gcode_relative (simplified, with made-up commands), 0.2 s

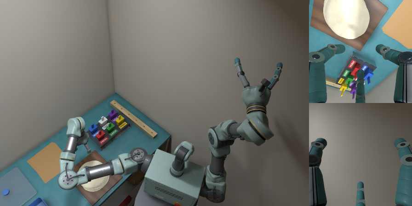R 228 -145 982, 96 21 18, 27 -86 -44, 142, tips 0 -82 147, 71 41 147, -71 41 147. L 33 578 234, 0 0 -100, -64 77 0, 73, tips 0 44 147, 38 -22 146, -38 -22 147. Base. Camera -511 -8 1533, 62 19 -76, 37 -93 7

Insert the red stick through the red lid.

M2
